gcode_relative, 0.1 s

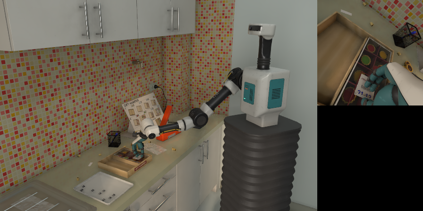R 586 -367 50, -9 19 -98, 47 -86 -21, 20, tips 16 29 124, 23 65 125, 6 64 125, -10 41 61, -22 40 55. Base. Camera 1025 1153 860, -34 -89 -29, -93 36 -2

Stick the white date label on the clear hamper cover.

G91 G1 X-1.5 Y3.2 Z0.0 A0.0 B0.0 C0.0 S20.1
M100 (ring) 0.0 -0.2 0.9
M100 (little) -0.1 -0.1 1.0
